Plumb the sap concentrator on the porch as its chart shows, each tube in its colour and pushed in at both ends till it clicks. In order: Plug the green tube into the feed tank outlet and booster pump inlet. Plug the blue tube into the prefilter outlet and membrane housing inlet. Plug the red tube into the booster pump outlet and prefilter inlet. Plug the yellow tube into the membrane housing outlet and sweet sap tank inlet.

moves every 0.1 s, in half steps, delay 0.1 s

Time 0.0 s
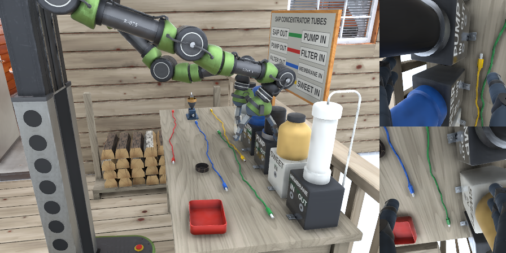C521 R563609498500600500600500502126t500425646i512574647m488574647e501523483 L571609540547588489412546495126t500575645i512426647m488426647e475556565

R492496499 L498498500
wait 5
Rm500502499
hold
hold
Rm500499500
hold
hold
hold
Rm500501500
hold
hold
hold
hold
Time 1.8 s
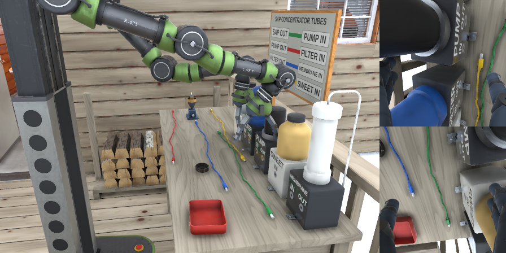C521 R563609498500600500600500502126t500425646i512574647m488574647e501522483 L571609540547588489412546495126t500575645i512426647m488426647e475556565

hold
R492490499 L498492500
R492476499e498486498 L496478500e504478500
R492458499e498472498 L496460500e504460500
R490442499e498454498 L496444500e506446500
R490434497e502442500 L496438498e506440500
R490434497e502438500 L496438498e506438500
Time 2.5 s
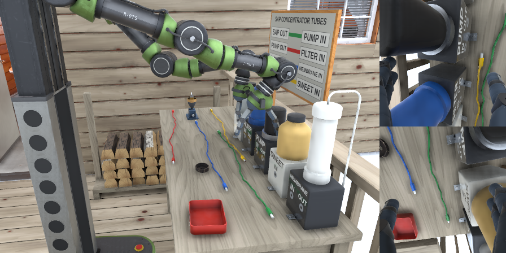C521 R564602498500600500600500502126t500425646i512574647m488573647e501518483 L571601540547588489412546495126t500575645i512426647m488426647e475552565

R490444497e500444500 L498448500e506440500
R490464499e502452500 L498466500e506450500
R490482499
hold
hold
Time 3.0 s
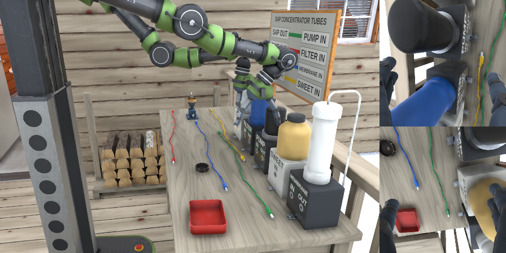C521 R563594498500600500600500502126t500425646i512574647m488574647e501507483 L571593540546588489411546495126t500575645i512426647m488426647e475541565

hold
hold
hold
R486524501502500494500t500508500i500492500m500492500e486536499 L472508506500500496500t500491500i500509500m500509500
R480556503501500490500t500512500i500488500m500488500e470564498 L448522509500500494500t500488500i500512500m500512500
R466592504503500486500t500511500i500489500m500489500 L427534513499498492500t500489500i500511500m500511500
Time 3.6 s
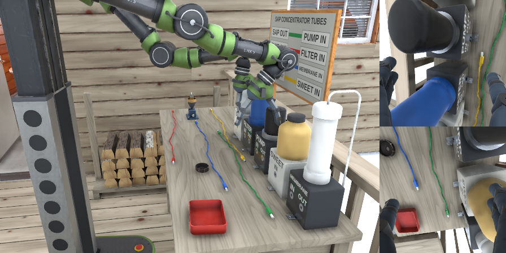C521 R564595498500600500600500502126t500427646i512572647m488572647e500508483 L570593540547588489412547495126t500573646i512428647m488428647e474542565

R460604501503500482500t500510499i500490499m500489499 L423534515499498490500t500489499i500511499m500511499
R453598489502500476500t500511500i500489500m500489500 L427532519501500490500t500489500i500511500m500511500
R452578475500500472500t500511500i500489500m500489500 L433532524503500492500t500489500i500511500m500511500
R447558457498502468500t500512500i500488500m500488500 L434534532508500494500t500488500i500512500m500512500
R438544438496502464500t500511498i500489497m500488497 L427542545510500495500t500488497i500512496m500512496
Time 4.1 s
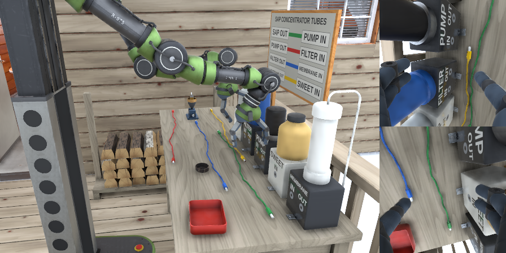C521 R556615497514599502599486502091t500445646i512553647m488553647e483535480 L555601544553584490415553495091t500554646i512447647m488447647e456555568

R425536421496500462500t500511493i500489492m500488492 L417548555512502495500t500489493i500512492m500512492
R416528409494500464500t500512488i500488487m500487486 L412552564514502497500t500487486i500513485m500513485
R412520403492498470500t500512486i500488487m500488487 L412552566516502499500t500488486i500512487m500512487
R413516397491498477500t500511490i500489491m500490491 L418552565516502501500t500489491i500511492m500511492
R417514395489496485500t500511495i500489496m500490497 L424554567516502505500t500489496i500509497m500509497
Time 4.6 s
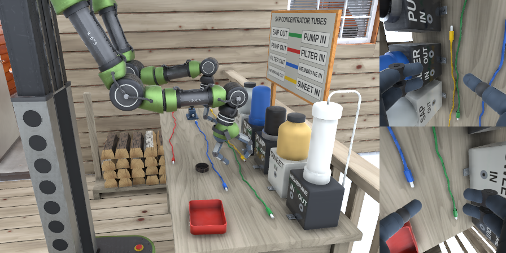C521 R541624480539592499592461503052t500464635i512534635m488533634e450559471 L538611556555583497417555501050t500535634i512468633m488468633e437562573

R425514393487496491500t500501498i500500498m500500498 L432556568516502507500t500495497i500503498m500503498
R431516388488496497500t500512495i500491497m500491497 L438556570517502511500t500498500i500502500m500502500
R439518384486498503500t500502499i500499499m500499499 L446558572517502513500t500493497i500505498m500505498
R449520389486498507500t500512495i500491497m500491497 L456556569515502515500t500484492i500512496m500512496
R464520404487498509500t500499502i500500501m500500501 L470548560515500515500t500499500i500501500m500501500
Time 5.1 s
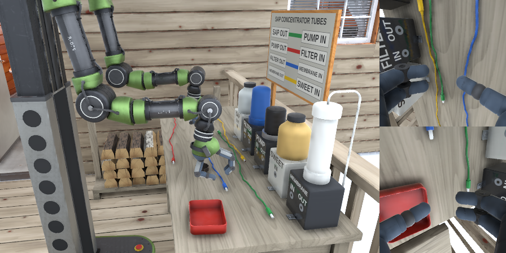C521 R524628453545589492589456509029t500477628i512523629m488523629e428564466 L522625573549587507413548510030t500523628i512477630m488477630e424565576

R479518427491498509500t500504499i500497500m500497500 L483536545511500513500t500504503i500498502m500498502
R489510459t500496503i500502502m500502502 L492520525
R497504482
R498500498498500500500m500502501
R498498500
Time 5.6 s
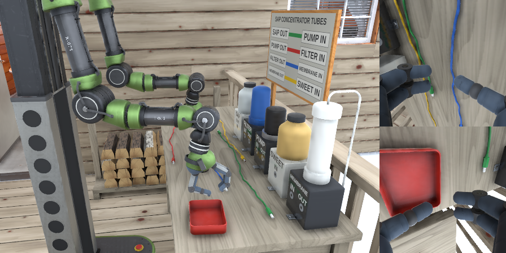C521 R521631441541590488591460513027t500478629i512522630m488522630e429564464 L519631580543590511410542512029t500523629i512477631m488477631e425564577

hold
hold
hold
R498498502
L498498500
hold
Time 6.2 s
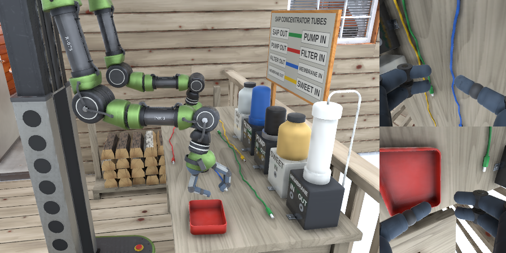C521 R521630441541590487591460513029t500476629i512523630m488523630e429564465 L519631580543590512410542512030t500524629i512477631m488477631e425564577

hold
hold
hold
B506502503
B517507509
L502500502 B530512515
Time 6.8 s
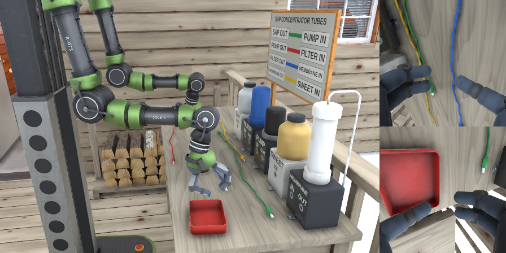C521 R522630442542590488591460513029t500476629i512523630m488523630e430564465 L519631581543589512410542512030t500524629i512477631m488477631e425565577

L508504505500500502500 B539516520
B544518522
B544518522
R498498500 B537515519
B526510513
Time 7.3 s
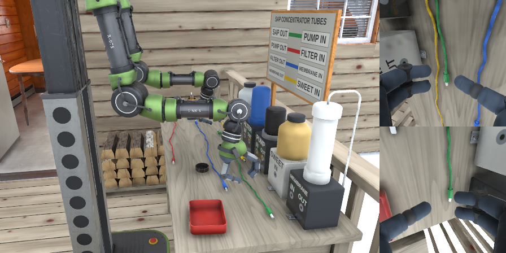C521 R550631462542590491590461520029t500476629i512523630m488523630e453564476 L537632600541590515409541505030t500524629i512477631m488477631e442564588

B512505506
hold
hold
hold
L504502502
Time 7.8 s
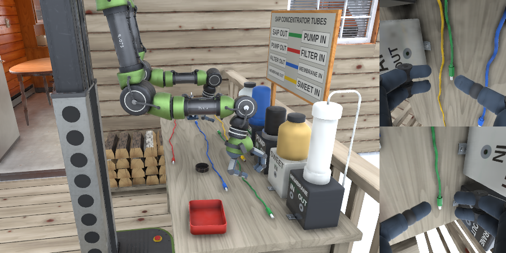C521 R553630466543590492589460521029t500476629i512523630m488523630e460564481 L538631604542590516409541504030t500524629i512477631m488477631e446565592

hold
hold
hold
hold
hold
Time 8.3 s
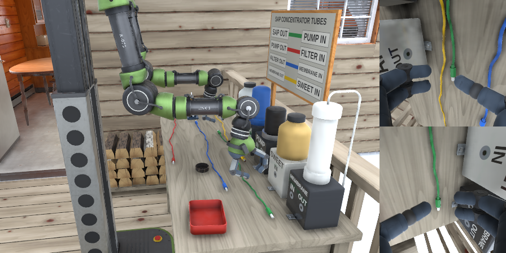C521 R555630466542590491589460522029t500476629i512523630m488523630e461564481 L540631605541590516409541504030t500524629i512477631m488477631e446564592

hold
hold
hold
R518524467495498508500 L506522526505498512500
R536546432489498515500 L509544550509496521500
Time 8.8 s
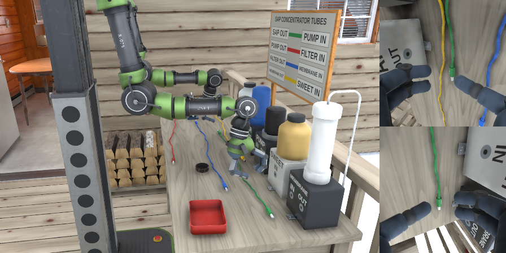C521 R555630466542590491589460522029t500476629i512523630m488523630e461564481 L539631604541590516409541504030t500524629i512477631m488477631e446564592

R550564405485498521500 L516562569512496531500
R552566405483498521500 L518562567512496531500
R536546434 L511542547507496522500
R516522467492498506500 L502518524
hold
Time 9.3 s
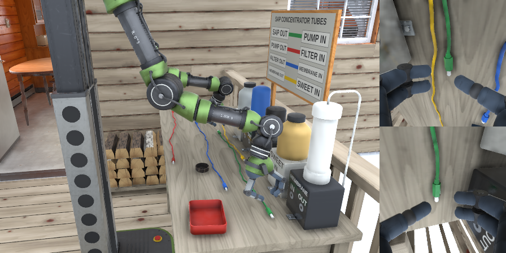C521 R565643449530594483593475526029t500476629i512523630m488523630e482559476 L542643617522595523403522503030t500524630i512477631m488477631e463561594

L492496502502500500500
hold
hold
hold
hold
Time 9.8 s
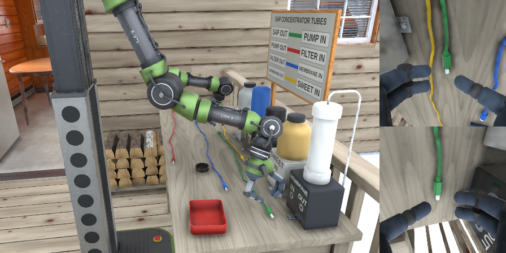C521 R564643448530594482593475527029t500476629i512523630m488523630e483558476 L541643617522594524402522503030t500524630i512477631m488477631e464560595

L500500500
R498498500 L498500500
L498500500
hold
hold
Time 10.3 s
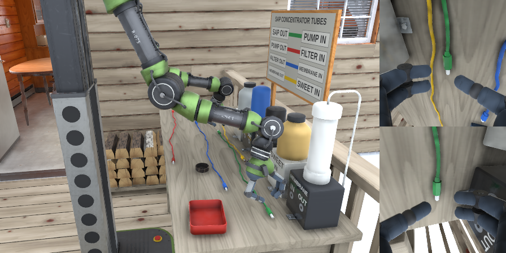C521 R565643448530594482593475527029t500476629i512523630m488523630e483558476 L542643617522594524402522503030t500524630i512477631m488477631e465560595

hold
R502514502500500504500 L500514500498498504500
R504530504500500506500 L500530502498496506500
R506546504499500508500 L500544502499496508500
R504552502499502508500 L500550502501496508500
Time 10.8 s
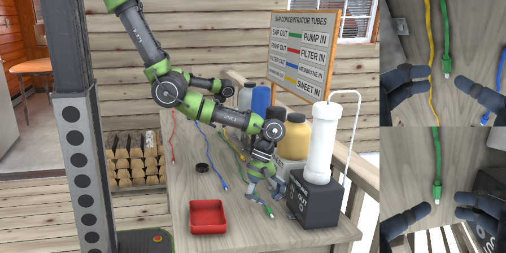C521 R565647448528594482594477527029t500476629i512523630m488523630e486557476 L542646617519595524402520502030t500524630i512477631m488477631e467559595

R502548502 L500548500
R498538502 L498540500
R496528502 L496530500
R494520500 L496520500
Rt500498502
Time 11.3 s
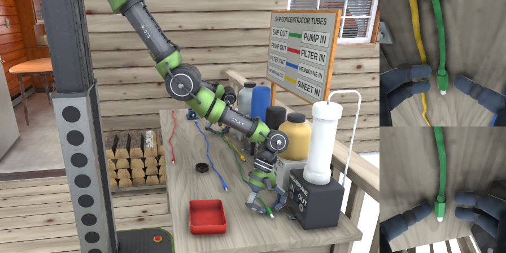C521 R566655448525595481594480526027t500478627i512523630m488523630e497551474 L542655618516596525401516500028t500522628i512477631m488477631e476555596

Lt500503503
Rt500494504 Lt500505504
Rt500493505 Lt500506504
R500512504 Lt500506505
Rt500492506 Lt500507505
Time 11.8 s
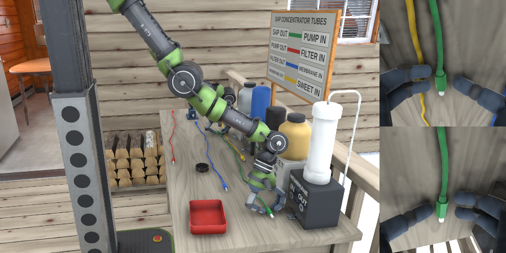C521 R566655448524595481595481526026t500479626i512523630m488523630e500549474 L542655618515596525401516500027t500521627i512477631m488477631e478554596

Rt500492507 Lt500507506
Rt500498505i500496500m500496500 Lt500501505i500504500m500504500
Rt500501503i500495500m500495500 Lt500499503i500505500m500505500
Rt500502502i500495500 Lt500498502i500505500m500505500
Rt500502502i500495500m500495500 Lt500498502i500505500m500505500
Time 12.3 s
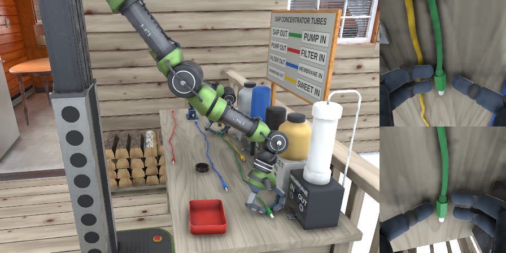C521 R565655448524595481595481526020t500481627i512519630m488519630e500549474 L541655618515596525401516500021t500519627i512481631m488481631e478555596

Rt500502503i500495500m500495500 Lt500498502i500505500m500505500
Ri500495500m500495500 Lt500498503i500505500m500505500
Rt500501503i500495500m500495500 L502510500t500498503i500505500m500505500
Rt500501503i500495500m500495500 Lt500499503i500505500m500505500
Rt500496503i500498500m500495500 Lt500498503i500502501m500505500
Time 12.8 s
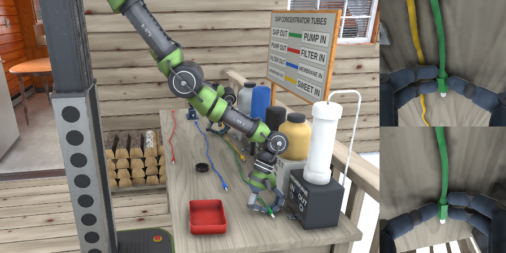C521 R566656449525595482594480526010t500487626i512514630m488513630e500549474 L542656618516596524401516500010t500514627i512486630m488487631e478555596

Rt500499501i500498499m500498499 Lt500503502i500500501m500500499
R496506500 L498506500500500498500t500500501i500502499m500502498
R496482500502498496500t500501502i500498500 L498484500500500496500t500499500i500503499m500503498
R494454502501496492500i500498500m500498499 L496454500499502492500i500503499
R483422511501490490500t500501501 L486426505499510492500t500498500i500503499
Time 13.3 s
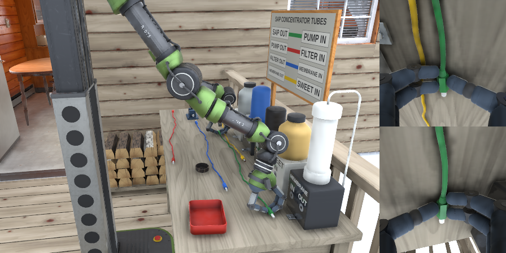C521 R566655449526595482594479527009t500486628i512512630m488511630e498550474 L543655617517596524402517500009t500514628i512488630m488489630e476556596

R465404524501484490500t500503499i500498499 L472410508499520492500t500497499i500503499m500503499
R448394537499476490500t500504498i500497499m500497499 L461406512499530492500m500504499
R443390544499470490500 L457406515499536492500t500496498i500504498m500504498
R441390550497466490500t500504498i500497499m500496498 L455408517499540492500t500495498m500505498
R441394552497464490500t500504498i500496499m500495498 L457410519501542492500i500504498m500505497
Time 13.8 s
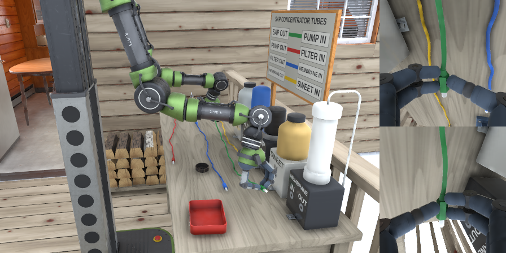C521 R558634455535593488587472541006t500488628i512511630m488511631e472562479 L537635619527594519405524518008t500513628i512489630m488489631e456563594

R441402554499462488500t500505497i500496498 L457418519501544492500t500494497i500505498m500506497
R441408552499462488500i500495498m500494497 L457426519501544492500
R441418550499462486500t500506497m500494497 L457436519501544492500t500493496i500506497m500507496
R443426550499462486500i500494497m500493496 L459444521501544490500
R447436549499460486500t500506497 L463454520501546490500
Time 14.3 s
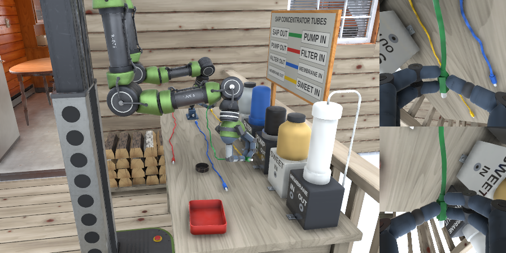C521 R546614466545589498570466563005t500489627i512510630m488511631e449565482 L528619623538592509417529548006t500512628i512489631m488489631e439565592

R451442549501460488500m500492496 L465462520499546490500t500492496i500507496m500508496
R455452547503460488500t500507496i500493496 L469470518499544492500
R457458547503460490500 L471476518498544492500
R461466549505460490500t500508496i500492496m500491495 L475484518498544492500t500491495i500509495m500510494
R465474550507460490500 L479490517496544492500
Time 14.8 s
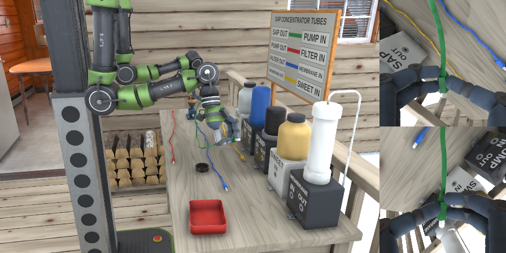C521 R536602477552585514544460580004t500489627i512510630m488511631e432564481 L522611627544589493440535572006t500512627i512489631m488489631e427565589

R471482550509458491500t500509494i500491495m500490494 L483498515494544492500
R475490552510458493500 L489504513494544492500t500490494i500510494m500511493
R484500557512458495500 L497512508492544495500
R492510561512458497500t500510494i500490494m500488493 L504520502492544497500
R504522566514456501500 L514530495490544501500t500489494i500511494m500512493
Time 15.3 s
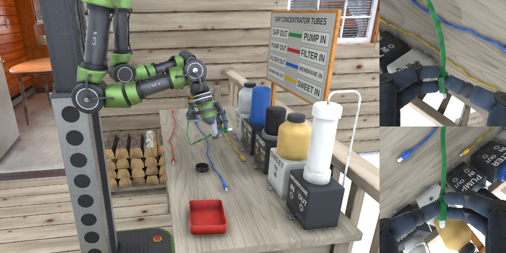C521 R531599490548580536516452586004t500489627i512510631m488511631e423562480 L519612629543586474469541586005t500511627i512489631m488489631e425565586

R513536571516456503500t500511493i500489494 L523538487488542501500
R527552578516458507500 L537546478488538503500t500489493i500512493m500513492
R539566582517462509500t500512492i500488493m500487492 L546554467486532505500
R549578581515466513500 L553560457488528507500t500488492i500513492m500514491
R555584579515470513500 L559562448489522509500
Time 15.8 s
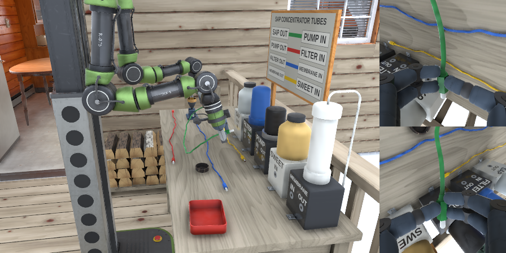C521 R536609507530576557491443581004t500489627i512510631m488511631e430564480 L526622625531584455494549587005t500510626i512489631m488489631e434565591

R559588574513474513500t500513491i500488492m500486491 L560560442491516509500
R561590570511478513500 L562556440491510509500t500487491i500514491m500515490
R562590566509482513500t500514490i500487491m500485490 L562554438493508508500
R564592564507484514500 L562552436492504506500
R558584556507486512500 L556548440494502506500t500486491i500515491m500516490
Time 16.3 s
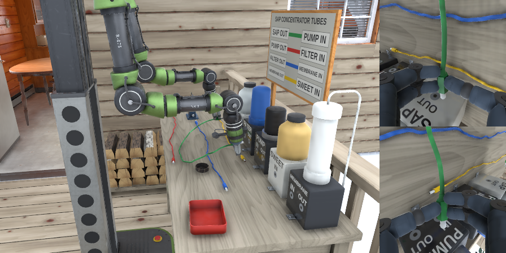C521 R549629524510573568484434573004t500489626i512510631m488511631e453565483 L540635612520582446500555583004t500510626i512489631m488489631e448564597

R549570545505490510500t500515490i500486491m500483490 L545538449494500504500
R530548528502494506500i500485490m500483489 L530524466496500504500t500485490i500516490m500517489
R515524513 L513512481
Rt500516488i500484489m500482488 Lt500484489i500516489m500518488
hold
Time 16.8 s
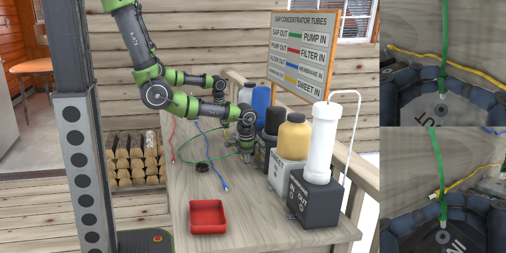C521 R557642532502571570483431570004t500489626i512510631m488511631e473562487 L548642603517580443498558581004t500510626i512489631m488489631e459562598

hold
Lt500483487i500517488m500519487
Rt500517487i500483488m500481487
hold
R498498498 Lt500482487i500518488m500520487
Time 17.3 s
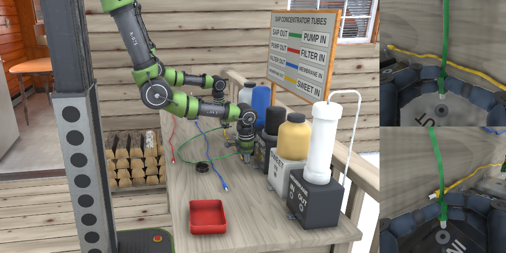C521 R557642532502571570483431571004t500490626i512510631m488511631e473562487 L548642603517580443498558581004t500510626i512489631m488489631e459562598

Rt500518486i500482487m500480486 Lt500482486i500519487m500520486
R496498498
hold
Rt500519485i500481486m500479485 Lt500481485i500520486m500521485
hold
Rt500520484i500480485m500478484
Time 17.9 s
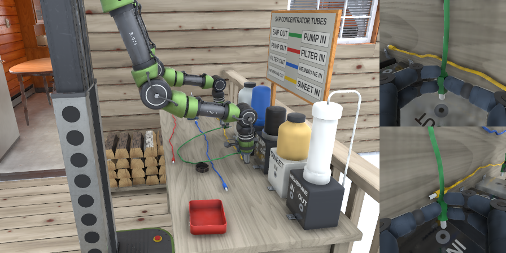C521 R557642531502572570483431571004t500490626i512510631m488511631e473562487 L548642603517580443498558581004t500510626i512489631m488489631e459562598

hold
hold
hold
hold
hold
hold
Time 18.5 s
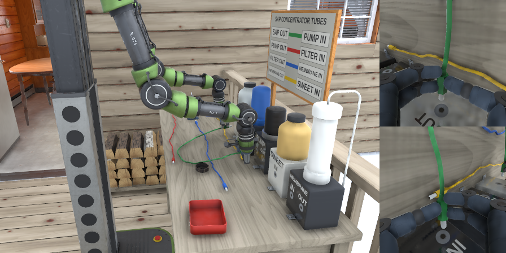C521 R557642531502572570483431571004t500490626i512510631m488511631e473562487 L548642603517580443498558581003t500510626i512490631m488489631e459562598

hold
hold
hold
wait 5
R516500503499498510500t500520485m500478483 L518498501500504504500
R532500506497494518500 L536496504498508506500
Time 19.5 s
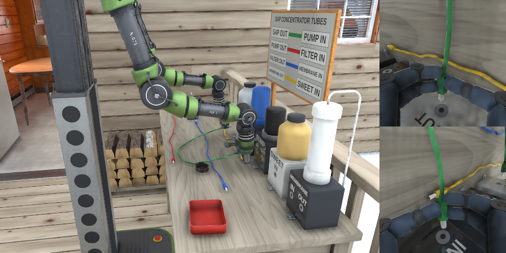C521 R557642531502572570483431571004t500490626i512510631m488511631e473562487 L548642603517580443498558581003t500510626i512490631m488489631e459562598

R538500506 L540496503498508506500
R528500504 L530498504
R516500501 L516498501
R510496499500500500500 L510496501502500500500
R508496499 L508496499
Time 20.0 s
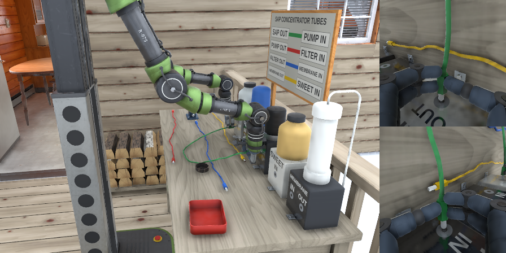C521 R563642533494572569487431571004t500490626i512510631m488511631e485557490 L555642604512580442500559581003t500510626i512490631m488489631e468558601

R512494499 L512496501
R518494499 L518498501
R522494499 L524498502
R518494497 L520496501
hold
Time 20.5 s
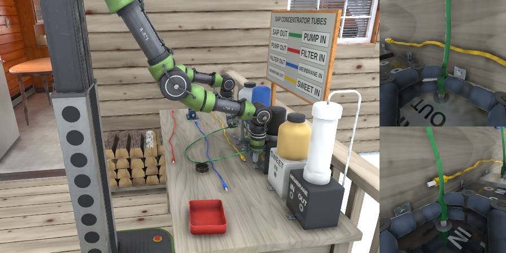C521 R565642533493572569487431571004t500490626i512510631m488511631e489555490 L557642605511581442499558581003t500510626i512490631m488489631e472557601

hold
hold
Rt500519486i500480484
hold
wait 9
R516494501t500519487m500477482 L516496501
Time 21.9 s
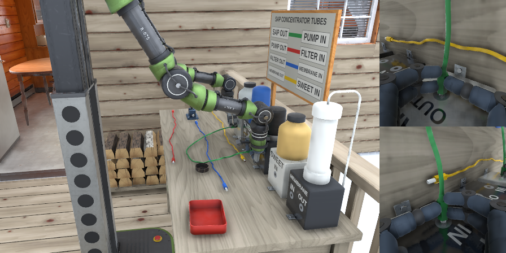C521 R566642532494572569487431571004t500490626i512510631m488511631e490555490 L558642605511581442499558581003t500510626i512490631m488489631e474556602

R526492502 L524494502
R534490504 L534492504
R544490505t500521483i500481486m500479485 L544490505
R550490505 L551490507
R552490505 L553492507
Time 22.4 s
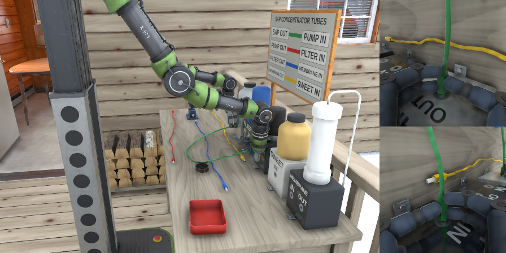C521 R567641533492572569487431571004t500490626i512510631m488511631e493553491 L559641605511581442499558581004t500510626i512490631m488489632e476555602

R552488505 L546494505t500480484m500522484
R550488505 L542492505
R534490504 L528494504
R518494503 L512498501
R508498503 L502498502
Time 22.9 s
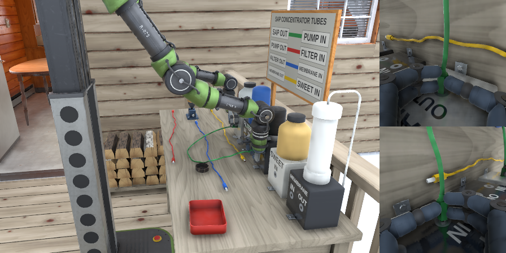C521 R567641533493572569488431571004t500490626i512510631m488511631e495552492 L559641605511581442499558581004t500510626i512490631m488489632e479553603

R502500504 L496500500
R502500504 L496500500
hold
hold
hold
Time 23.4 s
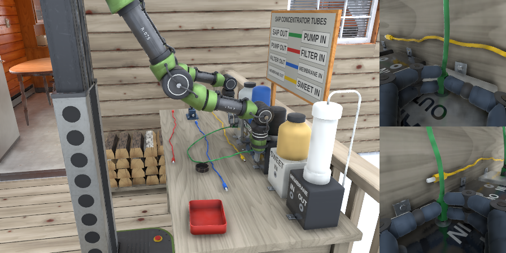C521 R567642533494572569487431571004t500490626i512510631m488511631e490555491 L559641605512581442499558581004t500510626i512490631m488489632e475556602

R516496503 L504500500
R526492502 L508500499
R536490504 L510500501
R544488505 L512500501
R552486505 L514500501
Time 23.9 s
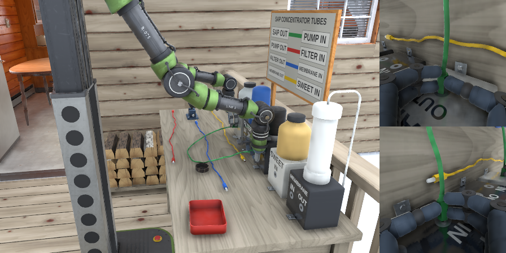C521 R567642533492572569487431571004t500490626i512510631m488511631e492553491 L559641605512581442499558581004t500510626i512490631m488489632e475555602

R557484506 L514500501
R559482506
R559480506
hold
R554482505
R538486504 L508500501
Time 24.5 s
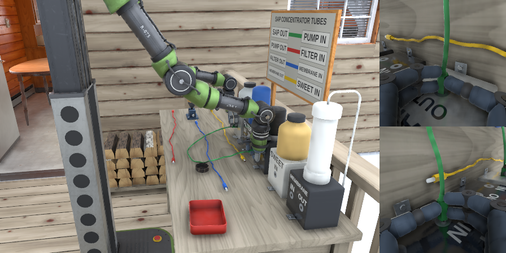C521 R567641533492572569488431571004t500490626i512510631m488511631e494552491 L559641605512581442499558581004t500510626i512490631m488489632e477554602

R522492503 L504500502
R512496503 L500500500
R504500504 L498500500
R504500504 L498500500
hold
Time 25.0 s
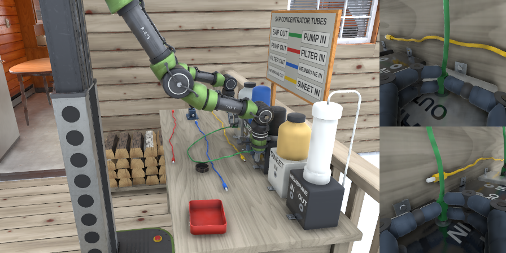C521 R567642533494572569487431571004t500490626i512510631m488511631e491554491 L559641605512581442499558581004t500510626i512490631m488489632e475556602

hold
hold
R516496503 L504500500
R526492502 L506500502
R536490504 L510500501
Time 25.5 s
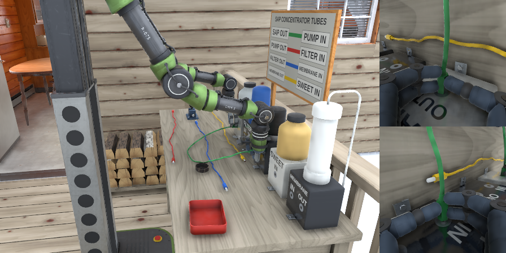C521 R567642533493572569487431571003t500490626i512510631m488511631e491554491 L559641605512581442499558581004t500510626i512490631m488489632e475556602

R546490505 L512500501
R552492505 L514500501
R557492506 L514500503
R559494506
hold
